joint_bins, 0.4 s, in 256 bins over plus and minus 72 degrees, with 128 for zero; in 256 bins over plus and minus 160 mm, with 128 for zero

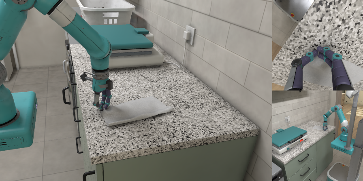R joints 8 25 110 -12 51 -69, 423 -49 278, 2 2 -100, 70 72 2, 0, tips 0 -6 120, 10 5 122, -10 5 121. Torso joints 535. Camera 308 -814 747, 27 85 -46, 96 -28 4

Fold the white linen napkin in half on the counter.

128 126 127 127 132 127 10 128 126 128 128 130 128 128 130 129 128
